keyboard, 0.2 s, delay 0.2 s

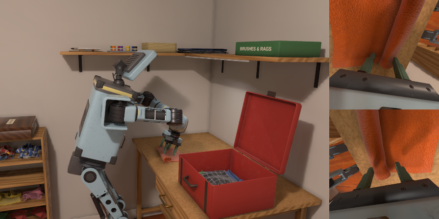R 44 716 1897, -29 95 -9, 92 30 25, 61. L 12 731 2075, -42 90 -13, -86 -44 -24, 50. Base. Camera 767, 0 21 98, 100 -2 0

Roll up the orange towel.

R> a5 f1 s2 i1 l5 z7
